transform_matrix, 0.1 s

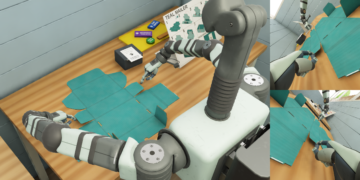R 607 -254 17, 2 14 -99, 26 96 14, 0, tips 28 65 79, 25 93 101, 5 34 54, -9 32 49. L 604 247 19, 3 -13 -99, -26 96 -14, 0, tips 28 -66 80, 24 -93 102, 4 -34 54, -9 -31 49. Base. Camera -196 485 1010, 56 -44 -70, -62 -78 0
right matrix: -0.966 0.258 0.016 0.607 0.257 0.956 0.144 -0.254 0.022 0.143 -0.990 0.017; gripper: 0.000; thumb: 0.028 0.065 0.079; index: 0.025 0.093 0.101; middle: 0.005 0.034 0.054; ring: -0.009 0.032 0.049
left matrix: -0.965 -0.261 0.032 0.604 -0.262 0.956 -0.134 0.247 0.005 -0.138 -0.990 0.019; gripper: 0.000; thumb: 0.028 -0.066 0.080; index: 0.024 -0.093 0.102; middle: 0.004 -0.034 0.054; ring: -0.009 -0.031 0.049
base: 0.000 0.000 0.000

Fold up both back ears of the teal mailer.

right matrix: -0.966 0.259 0.015 0.606 0.258 0.956 0.143 -0.255 0.023 0.142 -0.990 0.017; index: 0.024 0.092 0.102; ring: -0.008 0.032 0.050
left matrix: -0.965 -0.261 0.031 0.603 -0.263 0.956 -0.133 0.248 0.005 -0.136 -0.991 0.019; thumb: 0.027 -0.066 0.079; ring: -0.008 -0.031 0.050
